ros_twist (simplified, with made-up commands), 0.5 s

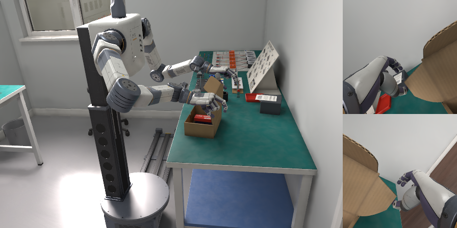R 553 -185 183, 58 8 -81, 82 -7 57, 51, tips 15 14 124, 23 80 126, 6 80 125, -10 40 66, -22 39 60. L 582 172 184, 56 -16 -82, -82 7 -57, 51, tips 15 -13 124, 24 -80 126, 6 -79 126, -10 -41 66, -22 -39 60. Base. Camera 665 -1367 764, -24 86 -44, 97 24 -6

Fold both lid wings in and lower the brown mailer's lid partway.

right_twist: {linear: {x: -0.031, y: 0.027, z: -0.003}, angular: {x: 0.00, y: 0.00, z: 0.00}}
right_gripper: {position: 0.051}
right_thumb: {thumb_x: 0.000, thumb_y: 0.000, thumb_z: 0.000}
right_index: {index_x: 0.000, index_y: 0.000, index_z: 0.000}
right_middle: {middle_x: 0.000, middle_y: 0.000, middle_z: 0.000}
right_ring: {ring_x: 0.000, ring_y: 0.000, ring_z: 0.000}
right_little: {little_x: 0.000, little_y: 0.000, little_z: 0.000}
left_twist: {linear: {x: -0.035, y: -0.024, z: -0.005}, angular: {x: -0.01, y: 0.00, z: -0.01}}
left_gripper: {position: 0.051}
left_thumb: {thumb_x: 0.000, thumb_y: 0.000, thumb_z: 0.000}
left_index: {index_x: 0.000, index_y: 0.000, index_z: 0.000}
left_middle: {middle_x: 0.000, middle_y: 0.000, middle_z: 0.000}
left_ring: {ring_x: 0.000, ring_y: 0.000, ring_z: 0.000}
left_little: {little_x: 0.000, little_y: 0.000, little_z: 0.000}
cmd_vel: {linear: {x: 0.000, y: 0.000}, angular: {z: 0.000}}
